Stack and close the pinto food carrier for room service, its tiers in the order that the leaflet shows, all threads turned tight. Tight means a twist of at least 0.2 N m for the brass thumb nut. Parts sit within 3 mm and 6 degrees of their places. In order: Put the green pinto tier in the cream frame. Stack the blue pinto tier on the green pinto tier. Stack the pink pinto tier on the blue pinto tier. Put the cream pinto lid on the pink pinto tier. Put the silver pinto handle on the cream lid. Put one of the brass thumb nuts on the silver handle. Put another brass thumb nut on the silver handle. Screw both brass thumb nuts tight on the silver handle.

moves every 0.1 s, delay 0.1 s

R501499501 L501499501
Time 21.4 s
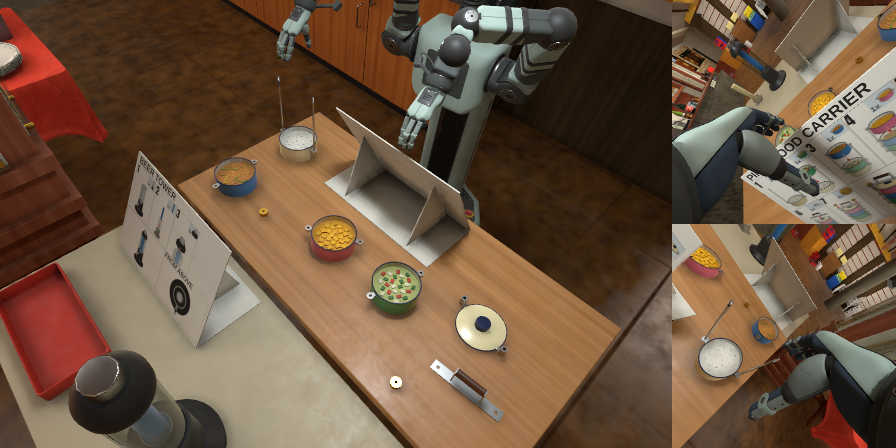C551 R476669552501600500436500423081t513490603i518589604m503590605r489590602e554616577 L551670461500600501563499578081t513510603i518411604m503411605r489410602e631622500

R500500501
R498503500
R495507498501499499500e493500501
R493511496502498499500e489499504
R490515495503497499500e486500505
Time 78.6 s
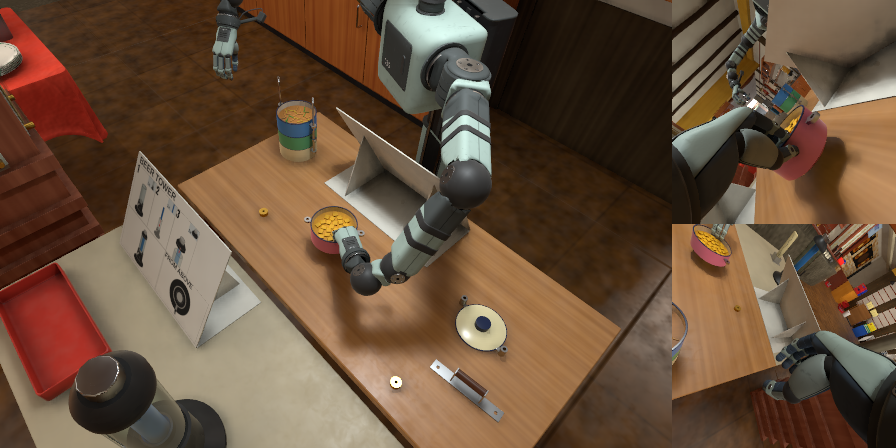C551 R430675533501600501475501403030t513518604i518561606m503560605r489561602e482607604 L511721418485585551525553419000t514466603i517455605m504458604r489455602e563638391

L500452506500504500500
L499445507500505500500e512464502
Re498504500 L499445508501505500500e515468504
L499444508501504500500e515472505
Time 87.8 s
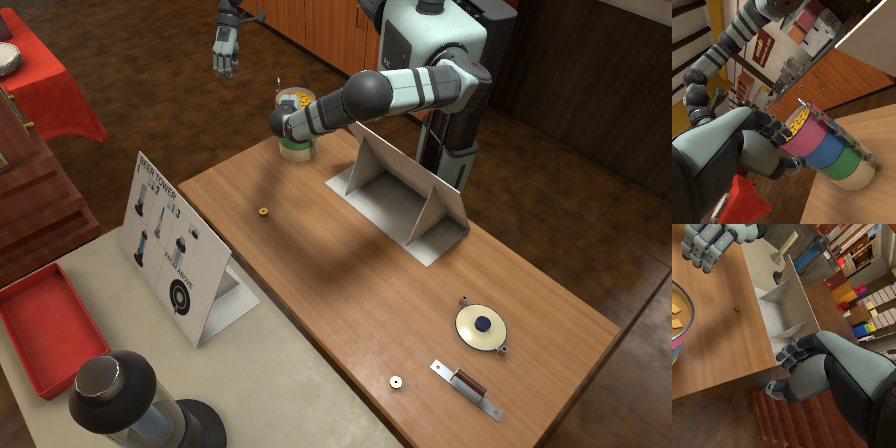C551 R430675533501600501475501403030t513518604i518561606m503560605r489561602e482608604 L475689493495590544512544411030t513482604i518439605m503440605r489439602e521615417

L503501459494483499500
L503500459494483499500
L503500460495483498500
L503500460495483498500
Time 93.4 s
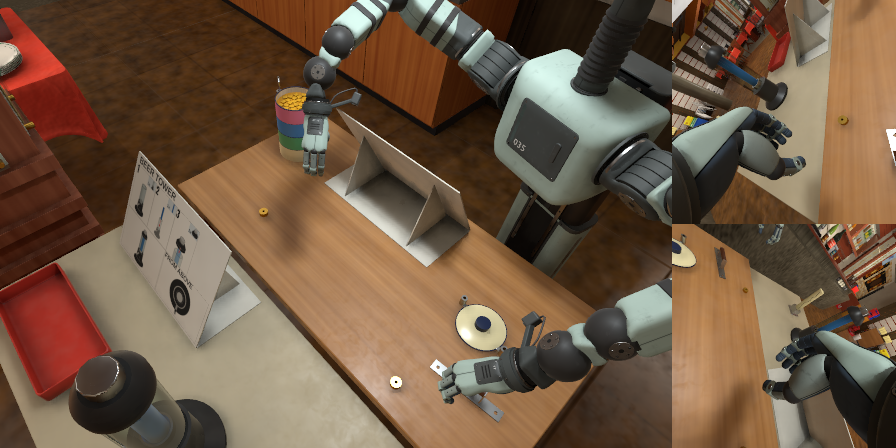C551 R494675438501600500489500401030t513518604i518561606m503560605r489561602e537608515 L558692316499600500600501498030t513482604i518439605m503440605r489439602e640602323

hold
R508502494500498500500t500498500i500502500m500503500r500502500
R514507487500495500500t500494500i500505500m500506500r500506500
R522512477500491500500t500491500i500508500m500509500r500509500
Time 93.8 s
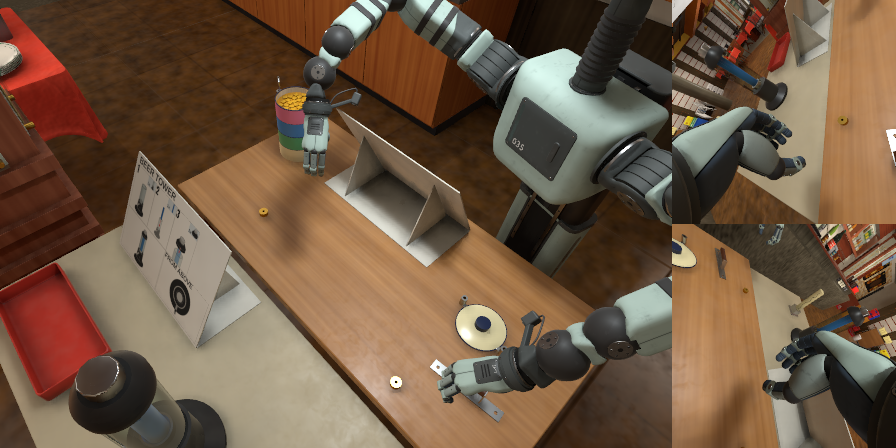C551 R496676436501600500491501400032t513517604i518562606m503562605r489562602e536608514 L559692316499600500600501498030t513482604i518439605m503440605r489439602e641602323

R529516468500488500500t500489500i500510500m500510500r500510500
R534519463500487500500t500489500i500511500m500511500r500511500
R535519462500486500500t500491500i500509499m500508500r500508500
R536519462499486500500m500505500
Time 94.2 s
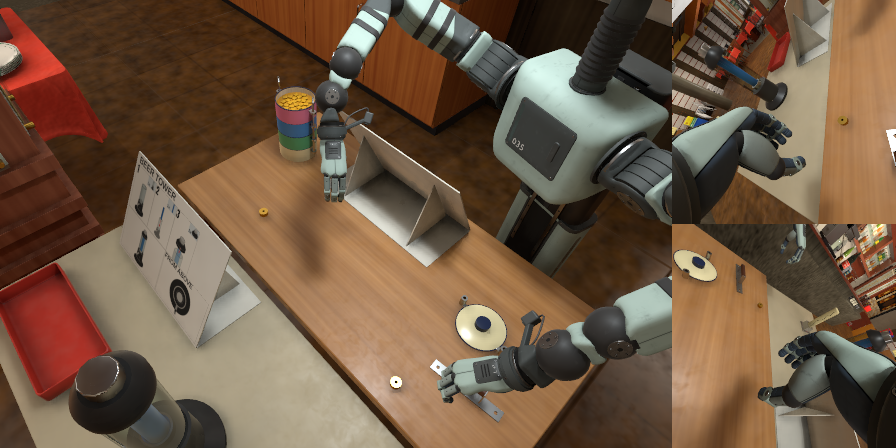C551 R509684421501600501509501400057t513505604i518574606m503574605r489575602e531608502 L558692316499600500600501498030t513482604i518439605m503440605r489439602e640602323

R536520463499486500500i500502500e489507464
R537520464500486500500e490510462
R536519465500486500500
R539519466499486500500
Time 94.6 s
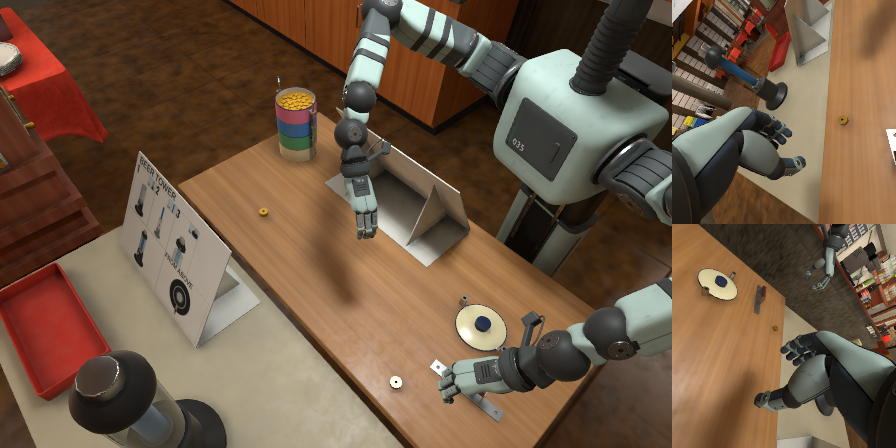C551 R526694402501600501533501406064t513501604i518578605m503577605r489578602e527611485 L558692316499600500600501498030t513482604i518439605m503440605r489439602e641602323

R540519469499486500500
R543520472499486500500
R544519475499486500500
R545520478500486500500e504515461
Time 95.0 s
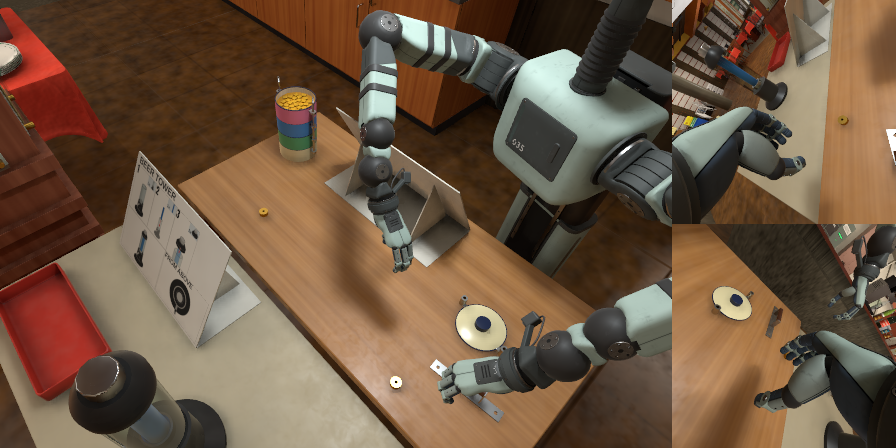C551 R542702390501600501550500414064t513501604i518578605m503577605r489578602e527615468 L559692316499600500600501498030t513482604i518439605m503440605r489439602e641602324

R546520480500486500500e506517462
R548519482499486500500
R548519483499486500500
R548519484500486500500
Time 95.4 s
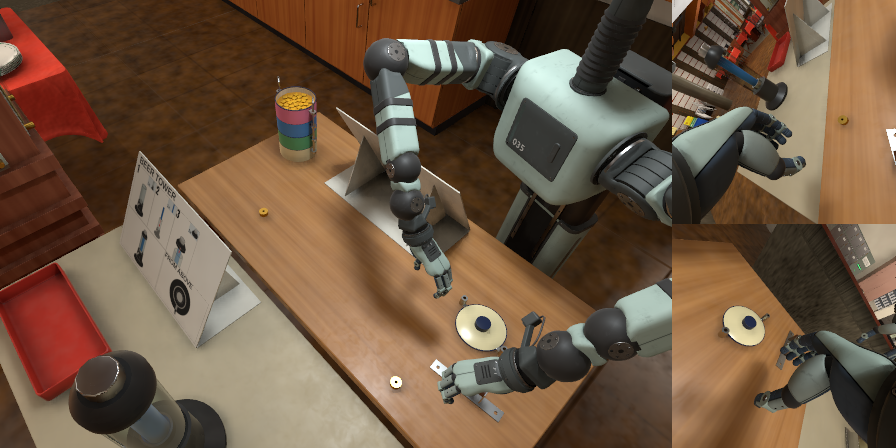C551 R563711381501600501568500427064t513501604i518578605m503577605r489578602e531622451 L559692316499600500600501498030t513482604i518439605m503440605r489439602e641602323

R549519484500486500500
R548519484499486500500
R547520485500487500500
R539522488500489500500
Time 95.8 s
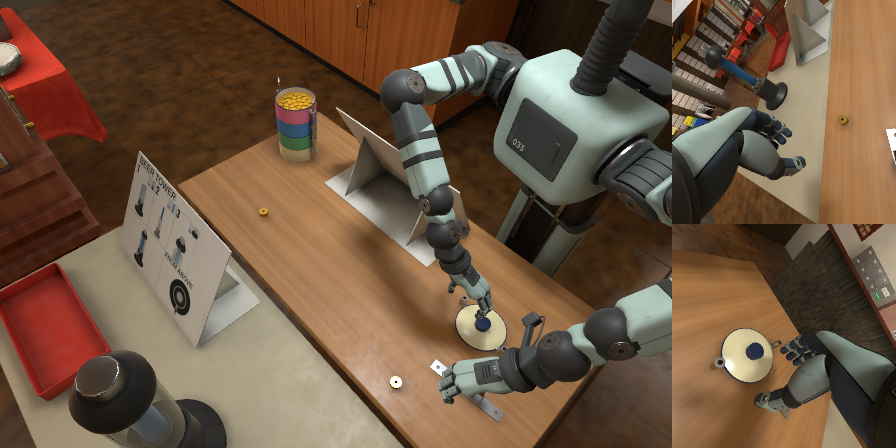C551 R584720373501600501582500443064t513501604i518578605m503577605r489578602e541629433 L559692316499600500600501498030t513482604i518439605m503440605r489439602e640602324

R528522492499492500500e517523480
R515519496
R504514500
R500508502500500500500
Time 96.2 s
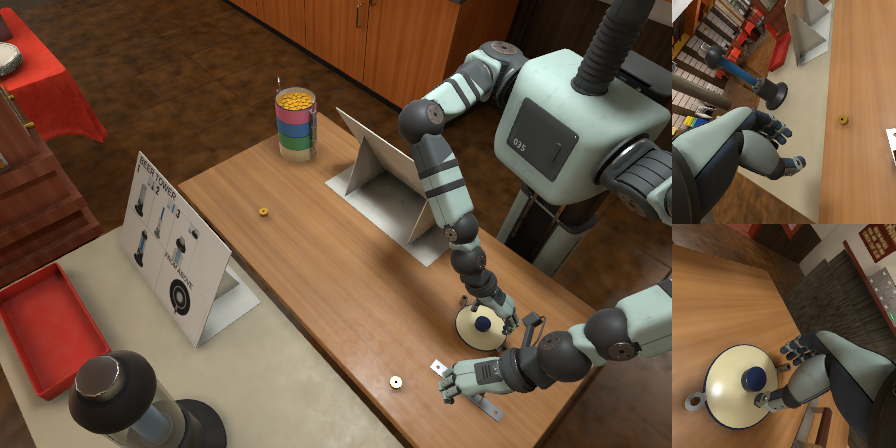C551 R594729369500600501587500451064t513501604i518578605m503577605r489578602e546637428 L559692316499600500600501498030t513482604i518439605m503440605r489439602e640601323

hold
hold
hold
hold
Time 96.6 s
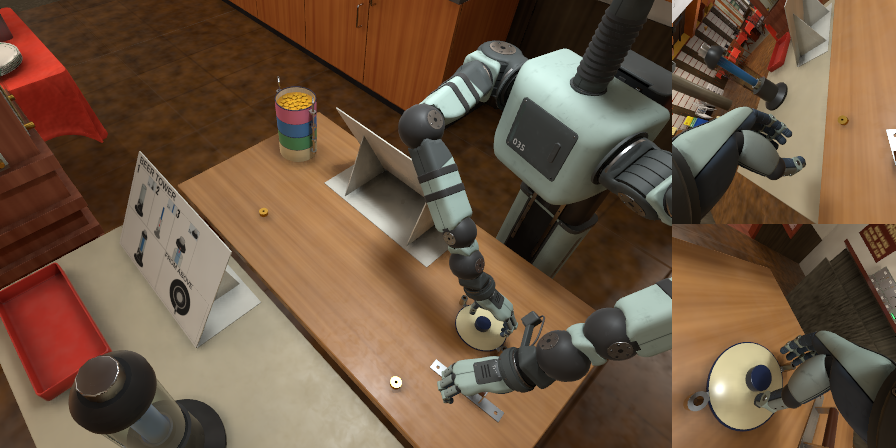C551 R594730369501600501588500452064t513501604i518578605m503577605r489578602e546637427 L559692316499600500600501498030t513482604i518439605m503440605r489439602e640602323

hold
R499498501
hold
hold
hold
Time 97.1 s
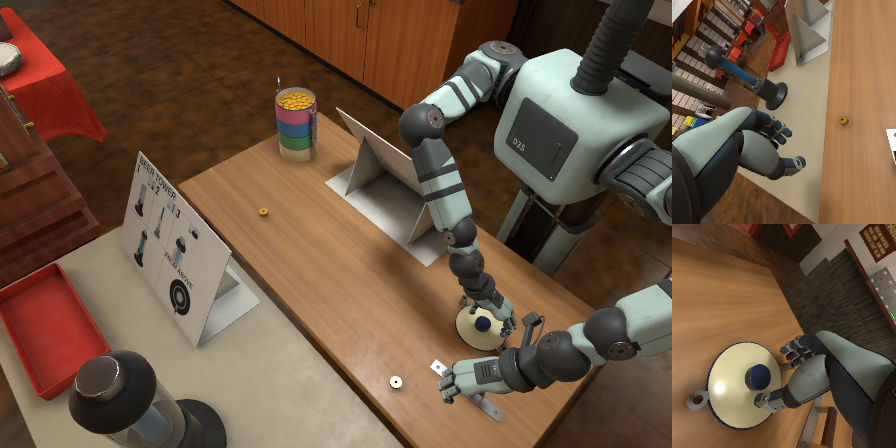C551 R594730369501600501588500452064t513501604i518578605m503577605r489578602e546637428 L559692316499600500600501498030t513482604i518439605m503440605r489439602e640602323

R500504502t500505500i500497500m500496500r500497500
R499510503t500506500i500495500m500495500r500496500
R499514503t500506500m500495500r500496500
R499517503t500506500i500495500m500495500r500495500
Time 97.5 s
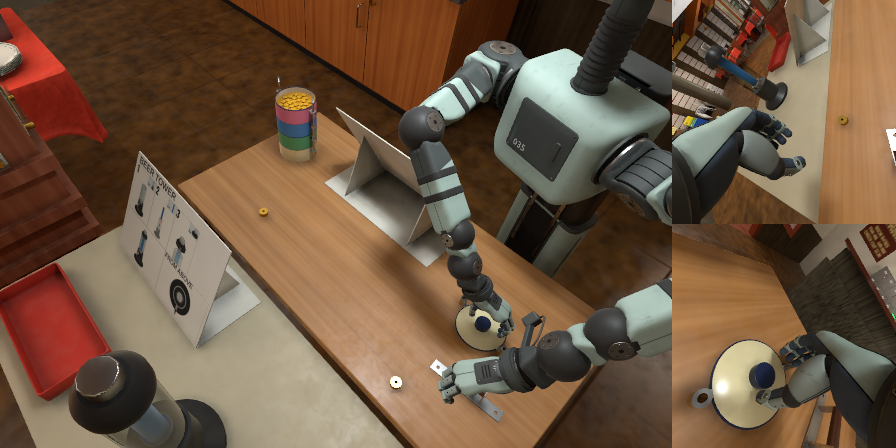C551 R593734370501600501588500452055t513506604i518573605m503573605r489574602e546640427 L559692316499600500600501498030t513482604i518439605m503440605r489439602e640602323

R500514502t500505500i500495500m500495500r500495500
R500509502t500505500i500495500m500495500r500495500
Rt500505500i500495500m500495500r500495500
Ri500495500m500495500r500495500
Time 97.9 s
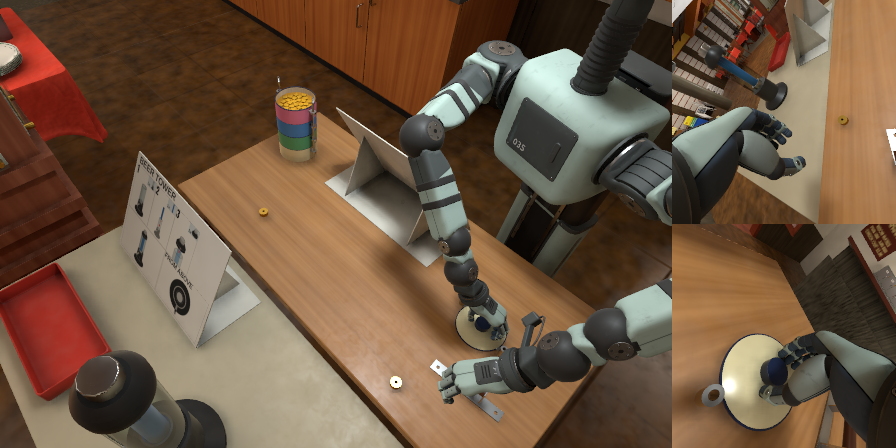C551 R593738370501600501588500452043t513512604i518568605m503567605r489568602e547643427 L559692316499600500600501498030t513482604i518439605m503440605r489439602e640602323

Rt500504500i500495500m500495500r500495500
Rt500504500i500495500m500495500r500495500
Rt500504500i500495500m500495500r500495500
Rt500499500i500495500m500495500r500494500
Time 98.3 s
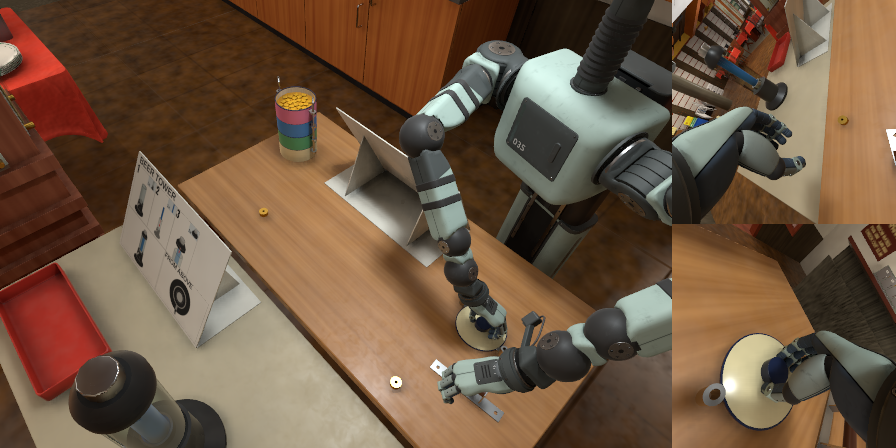C551 R593738370501600501588500452033t513516604i518562605m503561605r489562602e547643427 L559692316499600500600501498030t513482604i518439605m503440605r489439602e640602323

Ri500499500m500495500r500494500
Rm500495500r500494500
Rt500501500i500498500m500501500r500495500
Rt500509499i499495499m500500499
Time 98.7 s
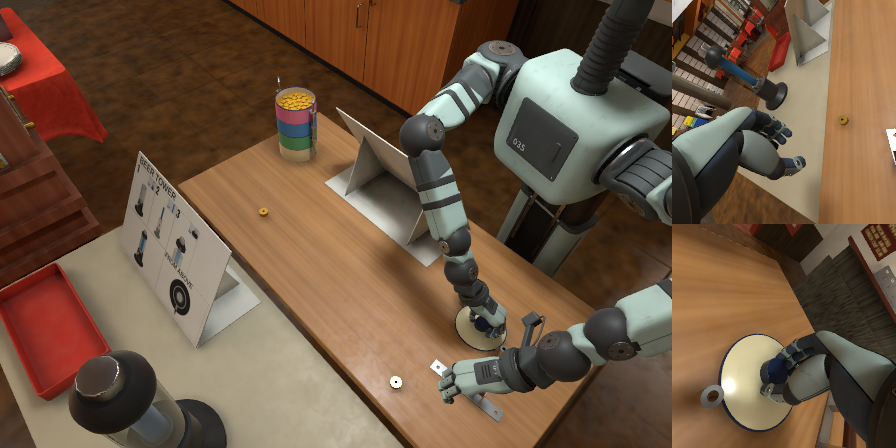C551 R593738370501600501588500452033t513513604i518560606m503557606r489554602e547643427 L559692316499600500600501498030t513482604i518439605m503440605r489439602e640602323

Rt501512498i499493498m500499499
Rt500509499i500495499
Rt501510499i500494499m500497500
R501494501t501511498i500492498m500496499
R501488501
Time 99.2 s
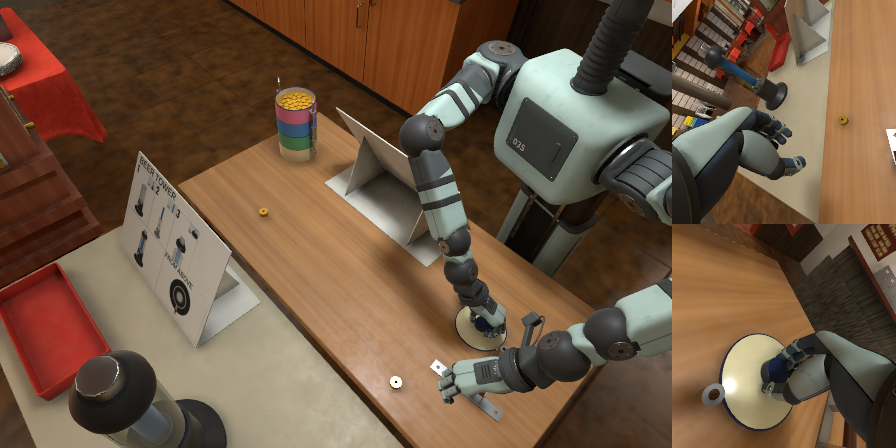C551 R593738370501600501588500452030t513516604i518559605m503558605r490553602e547642427 L559692316499600500600501498030t513482604i518439605m503440605r489439602e640602323

R500481501t501513498i499490498m500495499r500498500
R500478502
R500482502t501515497
R501488501t501517496i500489497m501495498
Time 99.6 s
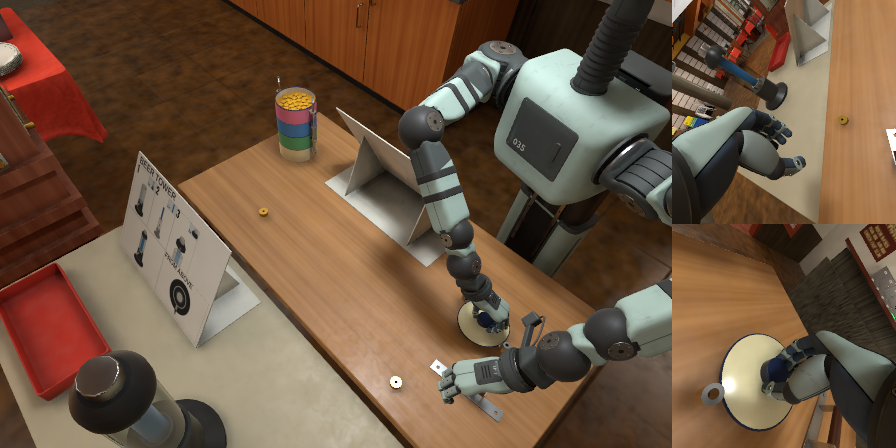C551 R593730370500600501587500452029t513516605i517559605m503557605r490551602e545636428 L559692316499600500600501498030t513482604i518439605m503440605r489439602e640602323

R501494501t501518496i500488497m501494498
hold
hold
hold
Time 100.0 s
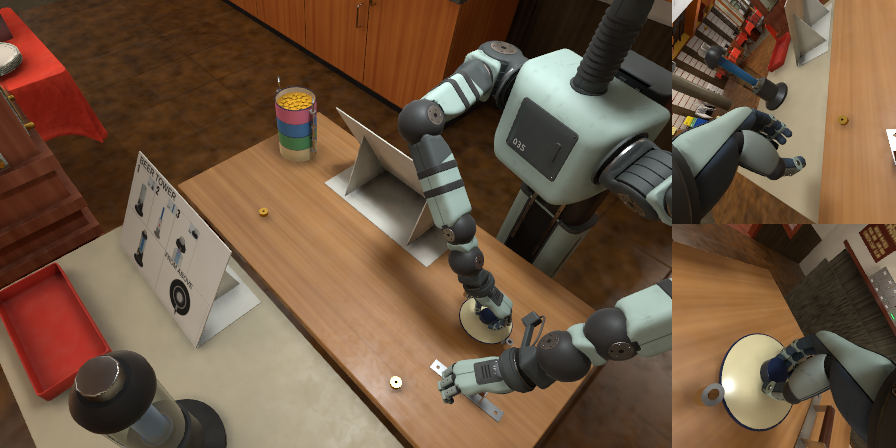C551 R593728370501600501587500452029t512516604i518558606m504557605r490551602e545635428 L559692316499600500600501498030t513482604i518439605m503440605r489439602e640602323

R495493504500502500500
R489484507500506500500e487492513
R480473510500511500500
R472465514500515500500
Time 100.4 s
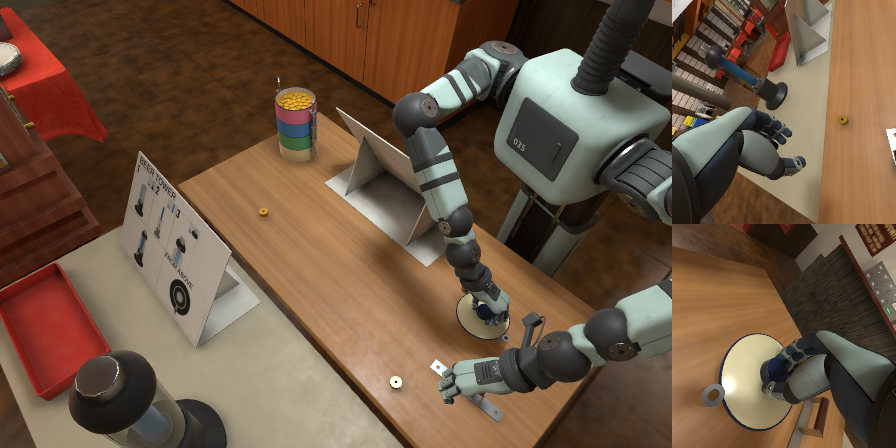C551 R587720373501600501581500441029t512516604i518558606m504557605r490551602e540631434 L559692316499600500600501498030t513482604i518439605m503440605r489439602e640601323

R468460516499517500500
R468458516499517500500
R468458515500518500500
R468458515500518500500
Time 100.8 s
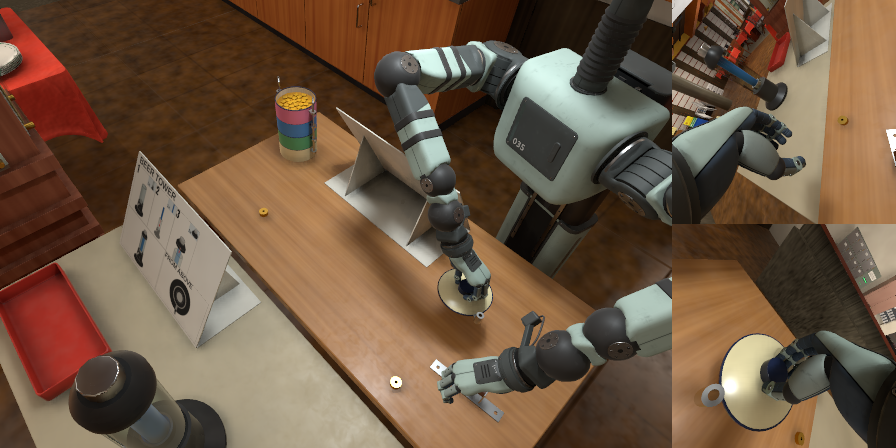C551 R574704379501600500565500424029t512516604i518558606m504557605r490551602e532617450 L558692316499600500600501498030t513482604i518439605m503440605r489439602e640601323

R468458516501518500500
R468458516500517500500e496477539
R468459516500517500500e499480538
R468459517500518500500e502480536
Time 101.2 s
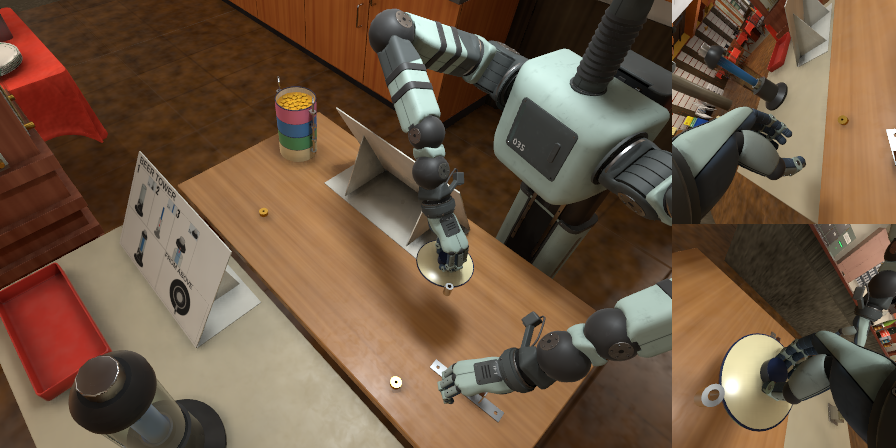C551 R559686385501600500541500409029t512516604i518558606m504557605r490551602e531606468 L559692316499600500600501498030t513482604i518439605m503440605r489439602e641602323

R467461519500518500500
R467465521500518500500
R466469525501518500500
R466473528501519500500
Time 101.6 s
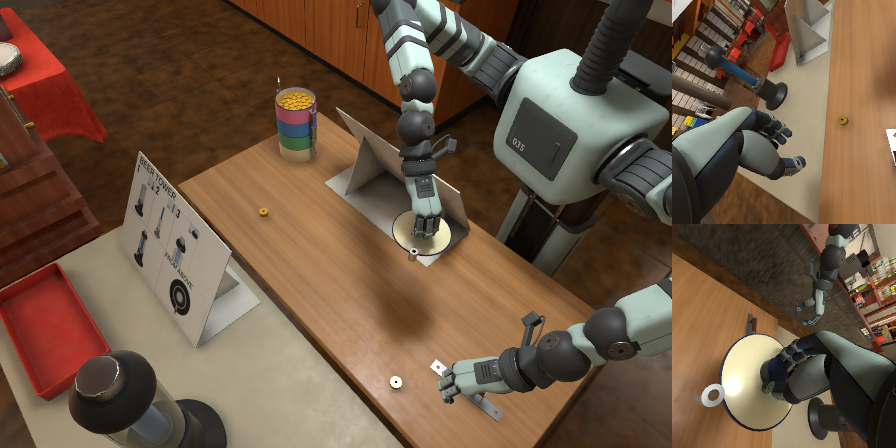C551 R544670394501600500514500401029t512516604i518558606m504557605r490551602e533598485 L559692316499600500600501498030t513482604i518439605m503440605r489439602e641602323

R466479533500519500500
R467485536500518501500
R466490540500518501500
R467495543500518500500e506510537
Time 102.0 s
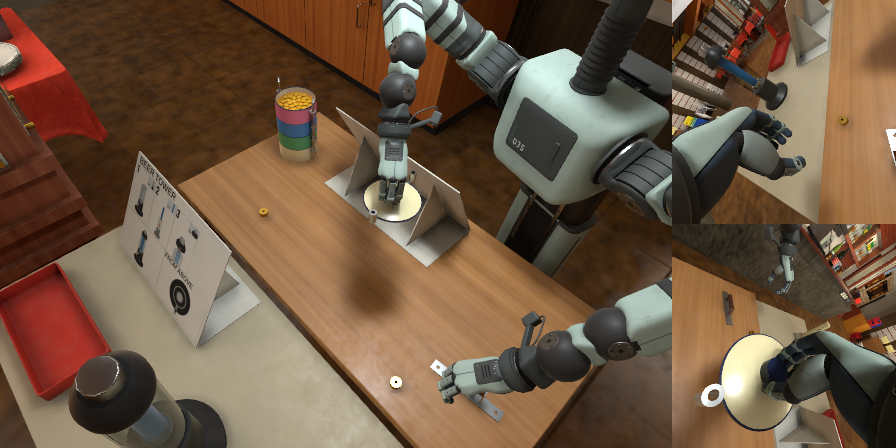C551 R529663410500600500485500401029t512516604i518558606m504557605r490551602e537597502 L559692316499600500600501498030t513482604i518439605m503440605r489439602e640602323

R468498543500518500500t502518496m500494498e506513536
R467499544500518500500e508513533
R468499544501518500500e509513530
R468499545501518500500
